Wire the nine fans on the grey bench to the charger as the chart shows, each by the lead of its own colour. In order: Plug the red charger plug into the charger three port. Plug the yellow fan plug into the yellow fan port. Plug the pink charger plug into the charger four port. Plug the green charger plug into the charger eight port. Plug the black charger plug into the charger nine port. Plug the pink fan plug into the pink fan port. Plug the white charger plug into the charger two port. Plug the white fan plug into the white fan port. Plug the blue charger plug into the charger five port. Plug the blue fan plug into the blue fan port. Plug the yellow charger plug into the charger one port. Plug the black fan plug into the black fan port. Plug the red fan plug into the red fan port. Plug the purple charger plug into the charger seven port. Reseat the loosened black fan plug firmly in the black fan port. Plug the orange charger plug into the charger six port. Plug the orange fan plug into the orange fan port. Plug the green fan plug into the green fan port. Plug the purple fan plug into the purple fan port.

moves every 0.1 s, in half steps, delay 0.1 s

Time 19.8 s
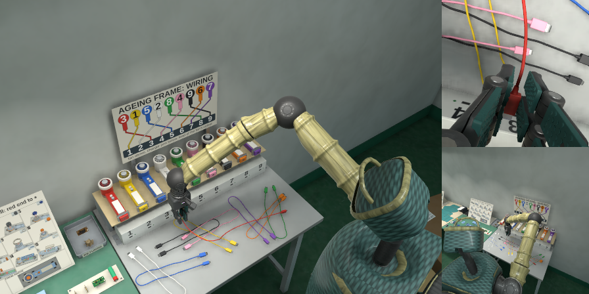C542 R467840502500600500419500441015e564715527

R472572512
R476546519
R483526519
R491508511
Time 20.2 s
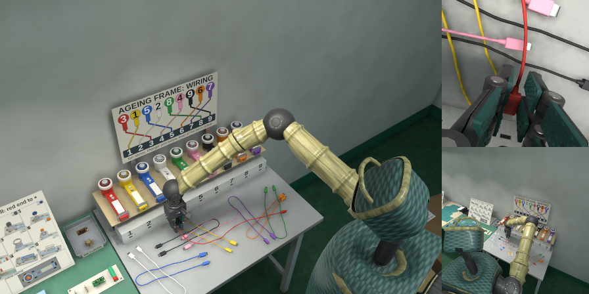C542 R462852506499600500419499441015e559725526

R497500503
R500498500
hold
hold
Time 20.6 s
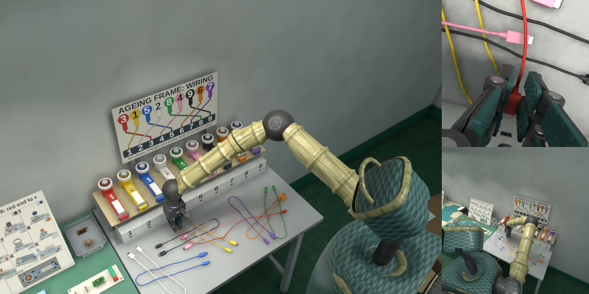C542 R462852506499600500419499441015e559726526

hold
hold
hold
hold
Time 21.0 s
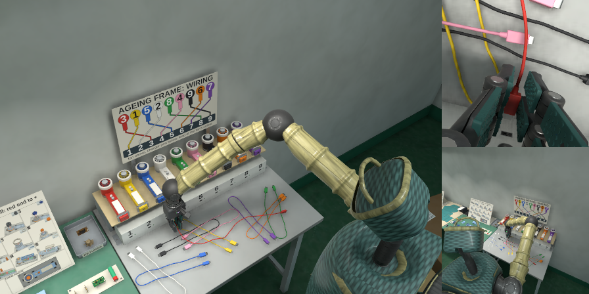C542 R462852506499600500419499441015e559726526

hold
R493500504
R486500508
R482502509501500498500
R484500509
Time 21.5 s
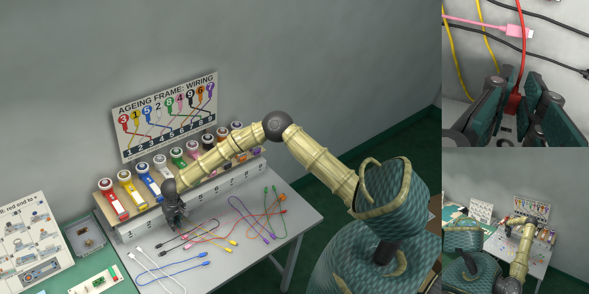C542 R460852508500600500419500441015e558727526

R488498508
R492498508
R493500506
R493500506
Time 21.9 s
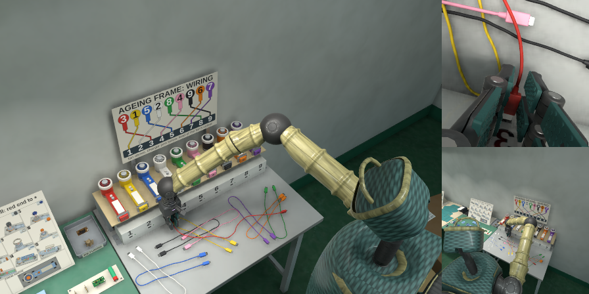C542 R457852510500600501419501441015e557729526

R494500508
R494498510
R494498508
hold
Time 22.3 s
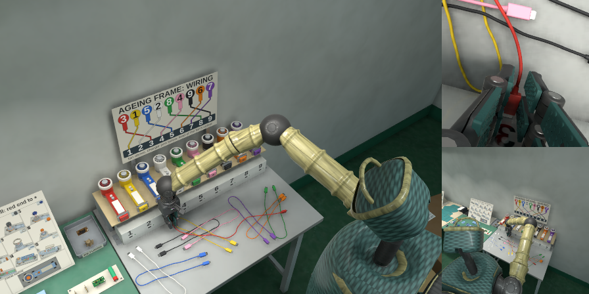C542 R456852511501600500419501441015e557730526

hold
R493500510
R490500515
R490500515
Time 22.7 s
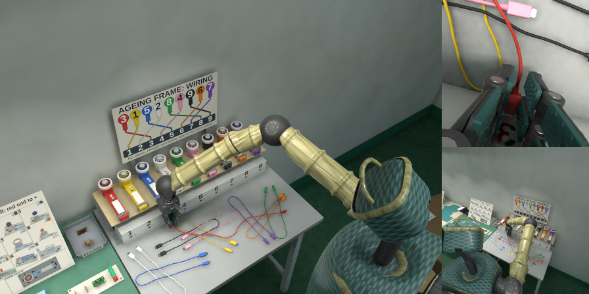C542 R456852511501600500419501441015e556731526

R489500513503500503500
R491502511506500507500
R493502510508500508500
R494502508
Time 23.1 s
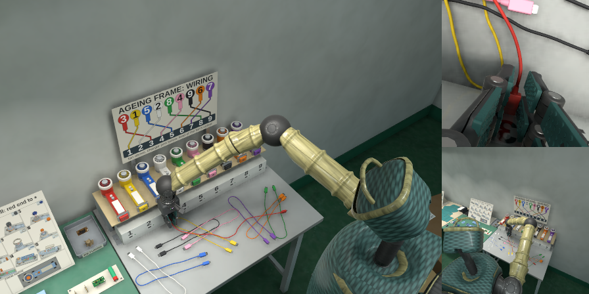C542 R456852512499600501419500441015e556731526

R495500505
R499500502500500500500e498492494
R500498500e499494496
R501500498
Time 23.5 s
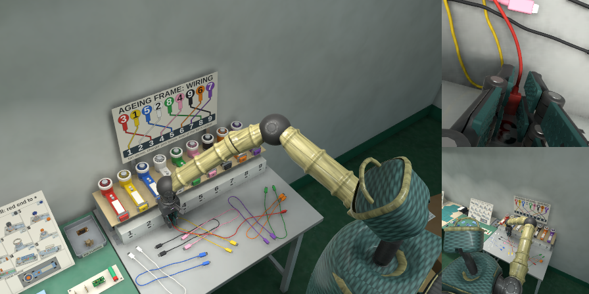C542 R456852512499600502419500441015e556730525

hold
hold
R502498499499500498514
hold
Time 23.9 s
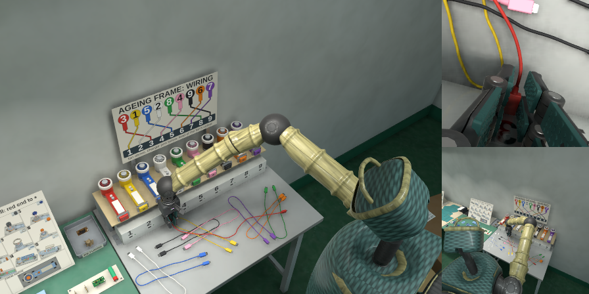C542 R456852512499600502419501441015e556729525

hold
R499500498
R501492496
R506478490
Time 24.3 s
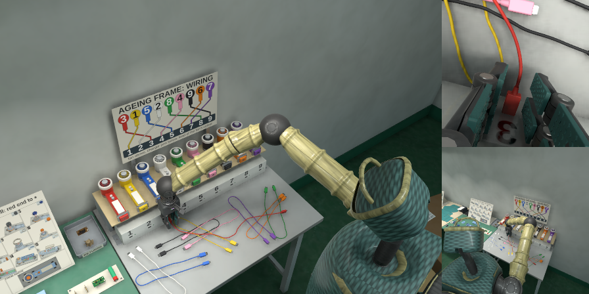C542 R456852511499600502419501441029e556729525

R522468483501502502500
R544470473501506502500
R556480472498524501500e523446500
R558490476498552499500e516444489
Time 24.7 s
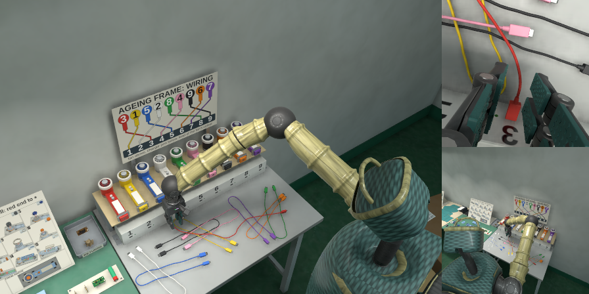C542 R463846507498600502417500445029e560722526

R554498477498572499500e509446481
R550500478499578498500e503448472
R550500480499582498500e502448468
R548500480498582501500e501450466
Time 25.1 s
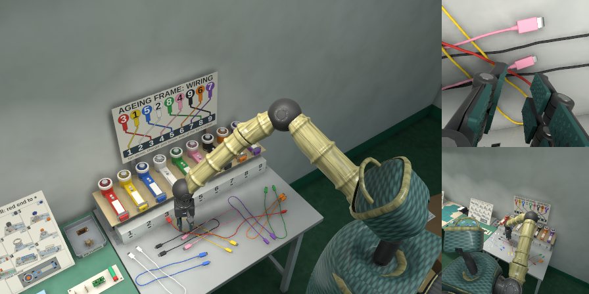C542 R476846501500600502400500504029e562707520

R548500480498582501505e497450461
R548500480498582501500e496450455
R548500480498582501512e495450452
R548500480498582501500e492454448
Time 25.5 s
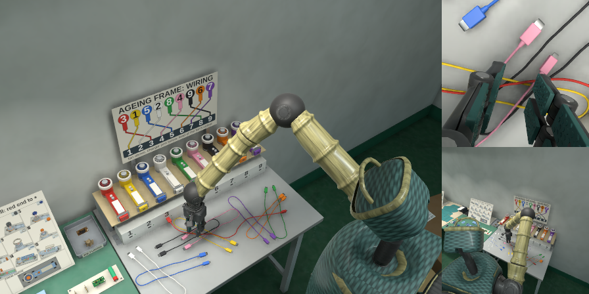C542 R485846497500600501417500556037e562698513

R548500480500580500507e493460452
R550502480499580498500e500468465
R548502480498582501506e506474478
R548502480498582501500e508476483
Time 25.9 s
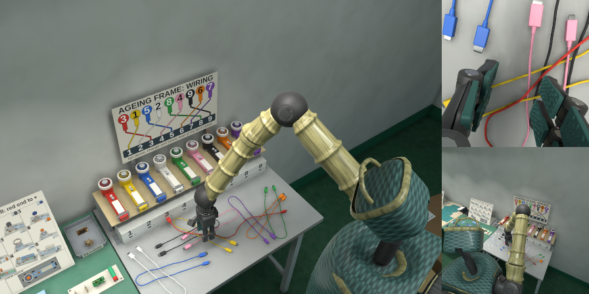C542 R498846493500600500474500597055e562687501

R548502480498580501507e505478482
R548504480500580500500e505480480
R548508480500570500503e502484485
R550512478500556500500e500488484
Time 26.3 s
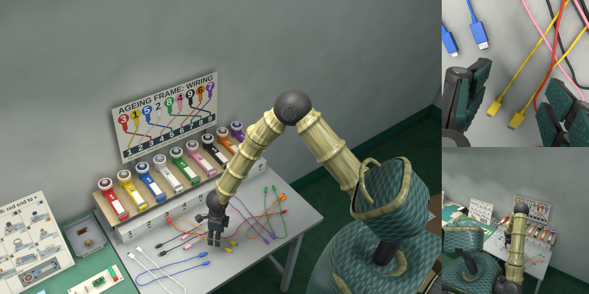C542 R507847489500600500526500596065e562683498

R545516481500536500500
R531522485
R516518491
hold
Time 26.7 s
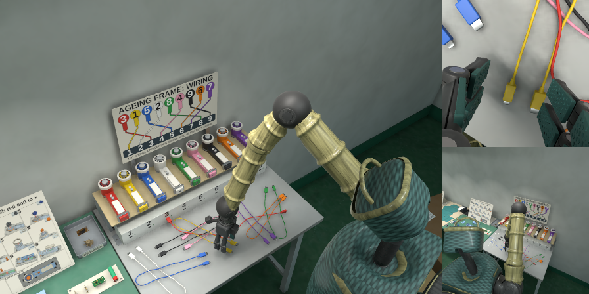C542 R516852485499600500547500588065e560682493

hold
hold
hold
R499518496499498498460
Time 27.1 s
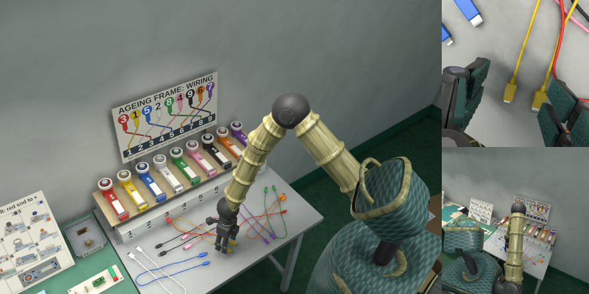C542 R516852485500600500547500588065e560682493

R500534494
R500534494500498500500e480526503
R499524498e488520510
R500512500e493512506
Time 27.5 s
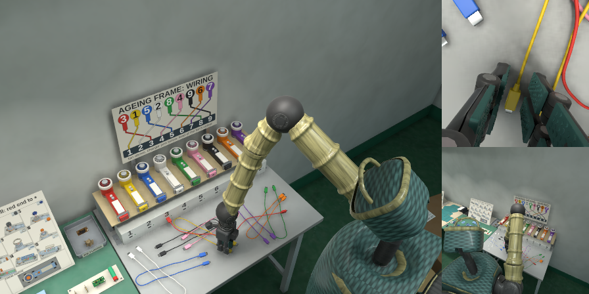C542 R516858484500600500545500589025e557687493

hold
hold
R500500500500500500475
R502500499
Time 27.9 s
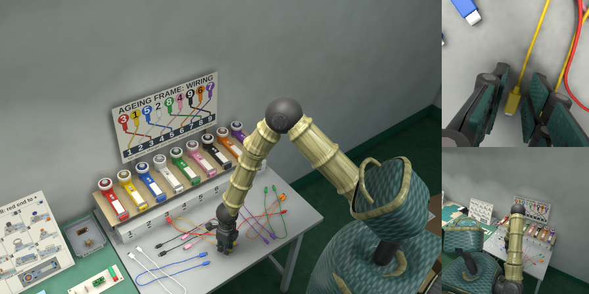C542 R516859484500600500545500589025e556688494

hold
hold
hold
hold
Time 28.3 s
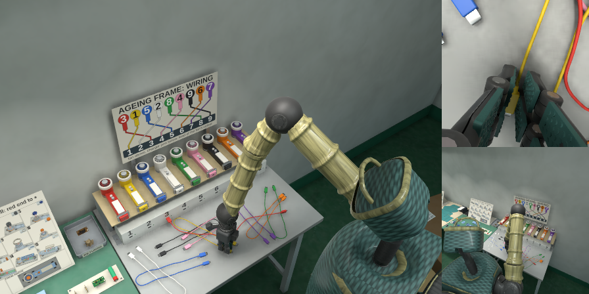C542 R516859484500600500545500589012e556688494

R500482500
R500462500
R498438501500498500500
R496418501500492500500
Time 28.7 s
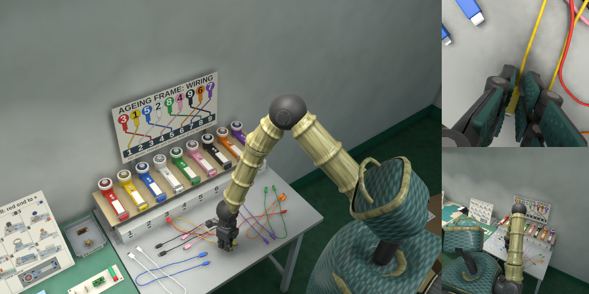C542 R516851484500600500545500589012e561683496

R491398505500482500500e580444534
R490386507499472498500e591448543
R486380508499462498500e596458552
R484380509499454498500e596470554
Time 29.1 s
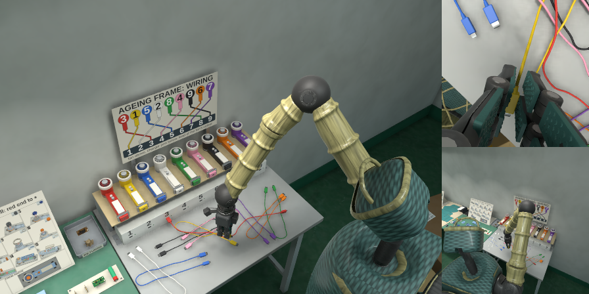C542 R513826486500600500525500597012e581671504

R484382509499452498500e589480552
R482382509500452500500e584484547
R482382509500450500500e574488542
R482382511499450498500e566494536
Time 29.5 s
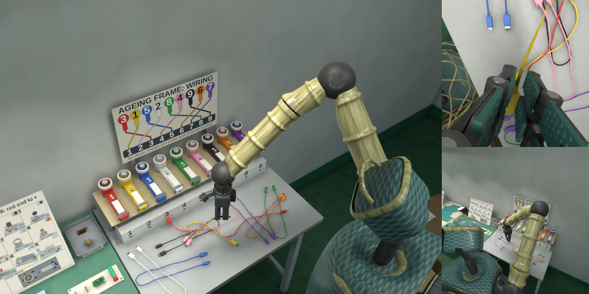C542 R510803488500600500493500600012e595667512

R482380511499452498500e561498531
R482382509499452498500e551500525
R482380509500450500500e543500521
R482382509500450500500e534500518
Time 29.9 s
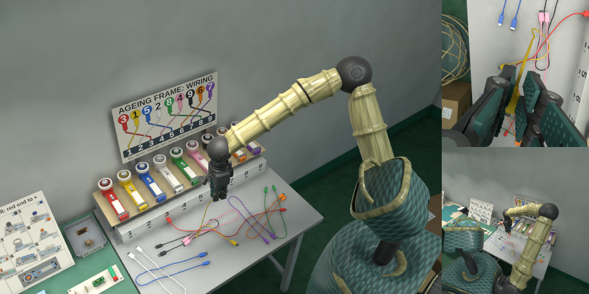C542 R506773490500600500453500588012e612666520

R482382509499452498500e527502513
R482384509499452498500e519502509
R479382508500452500500
R480380510500452500500
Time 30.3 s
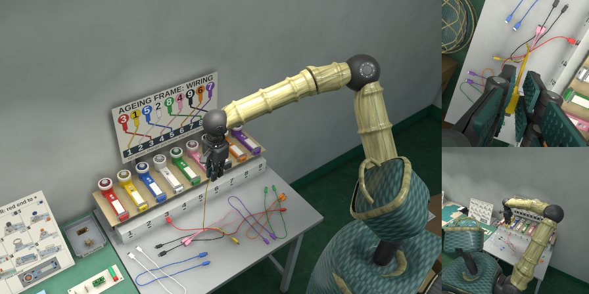C542 R503750492500600500427500568012e616666522

R482382509500452500500
R482382509500450500500
R481384507501450498500e485496490
R481382507501452498500e479492483
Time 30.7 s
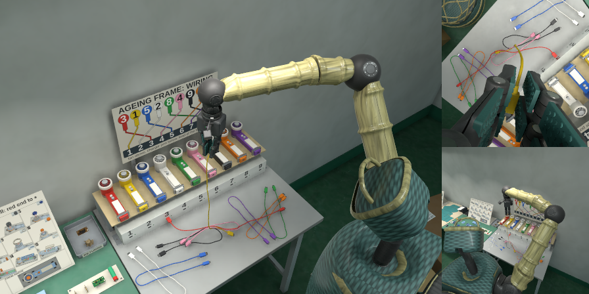C542 R499720495500600500405500533012e616666522

R479380508500452500500e476494482
R479382508500452500500e470496481
R482382509500450500500e464494477
R479382508502452499500
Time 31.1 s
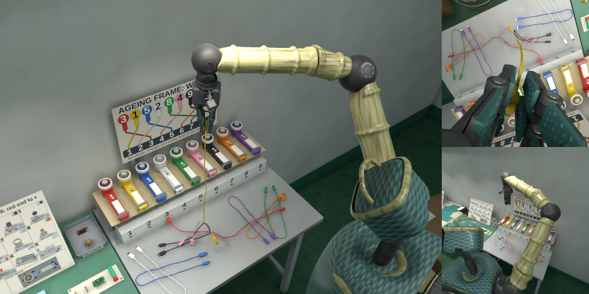C542 R495694497500600500400499496012e611664518

R479382508502456499500
R481386507502460499500
R483402507502472499500
R485420506500484500500
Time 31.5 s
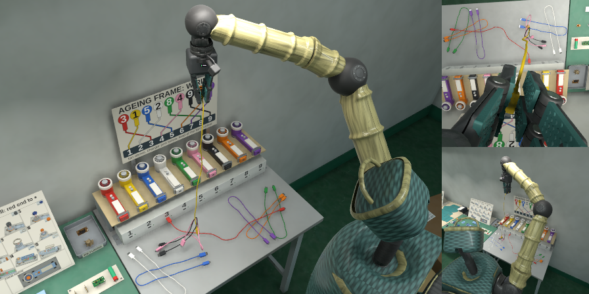C542 R492671499499600500405499469012e603663511

R488440503e467486457
R492464502502498499500e484480459
R496484499e492486473
Re497496490
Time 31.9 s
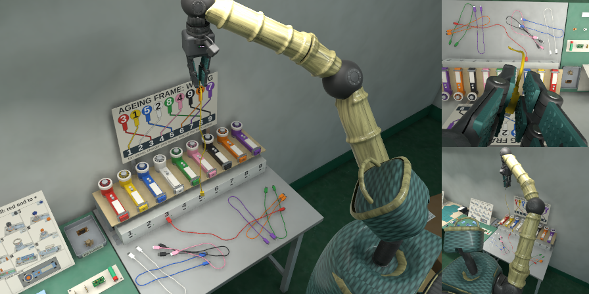C542 R490660500500600500406500465012e596660502

hold
R499500502
hold
hold
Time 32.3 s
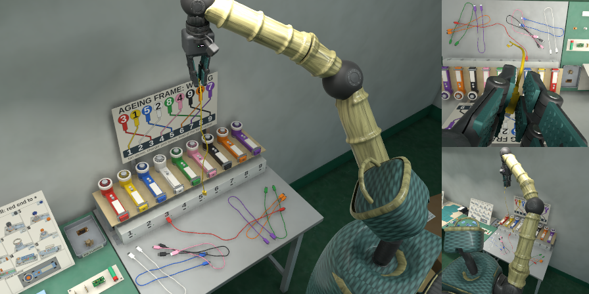C542 R490660500500600500406500465012e596659501

hold
hold
hold
hold
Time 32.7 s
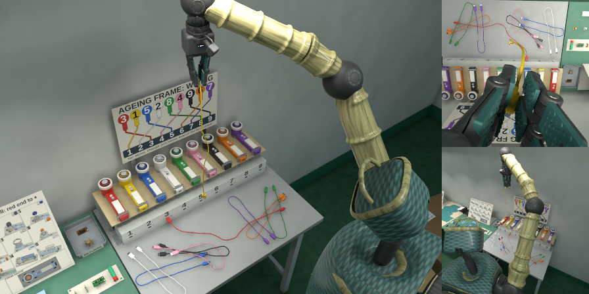C542 R490660500500600500406500465012e596659501

hold
hold
hold
hold
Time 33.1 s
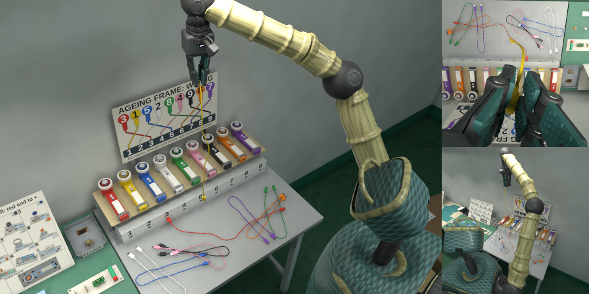C542 R490660500500600500406500465012e596659501

hold
hold
hold
hold
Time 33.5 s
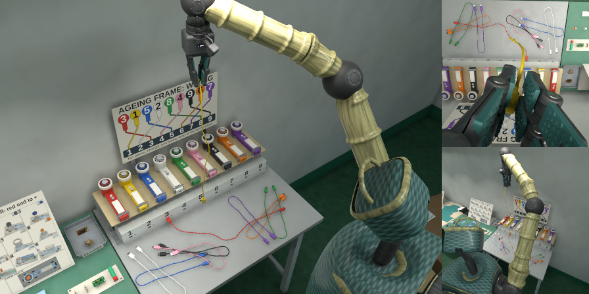C542 R490660500500600500406500465012e596659501

hold
hold
hold
hold
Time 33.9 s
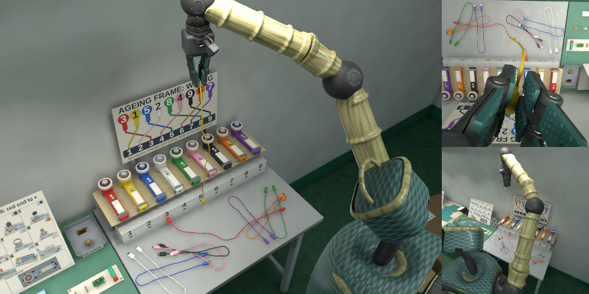C542 R490660500500600500406500465012e596659501

hold
hold
hold
hold
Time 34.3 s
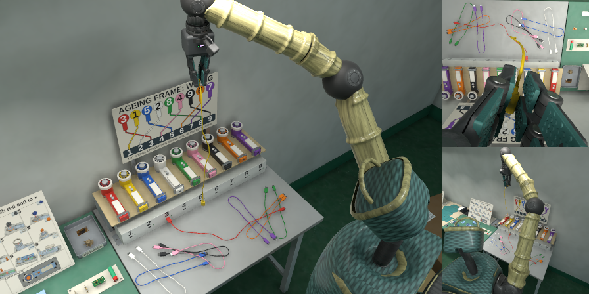C542 R490660500500600500406500465012e596659501

hold
hold
hold
hold
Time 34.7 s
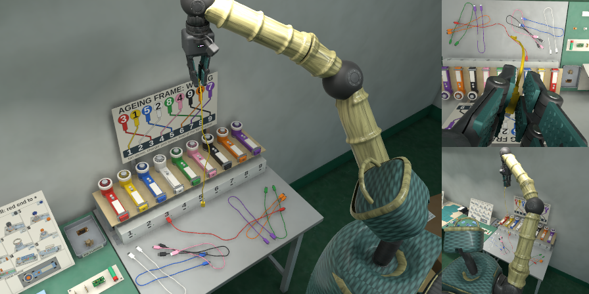C542 R490660500500600500406500465012e596659501

hold
hold
hold
hold
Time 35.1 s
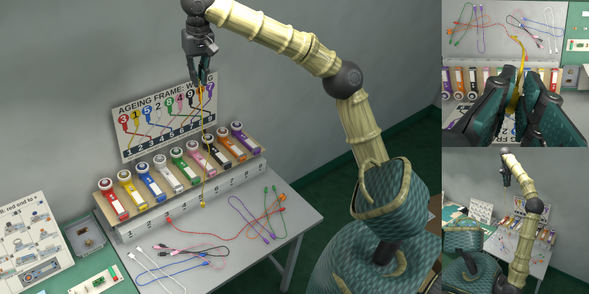C542 R490660500500600500406500465012e596659501

hold
hold
hold
hold
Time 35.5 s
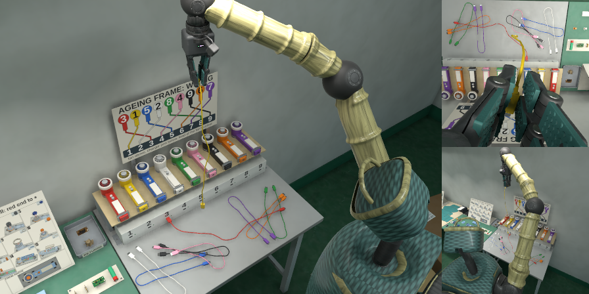C542 R490660500500600500406500465012e596659501

hold
hold
hold
hold
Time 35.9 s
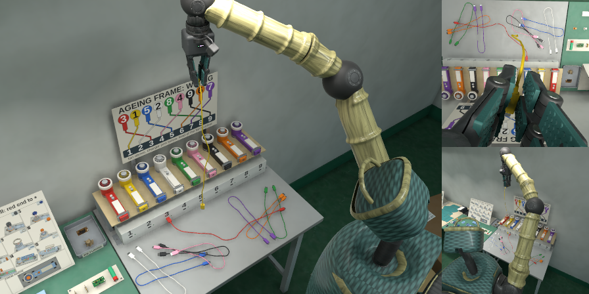C542 R490660500500600500406500465012e596659501

hold
hold
hold
hold
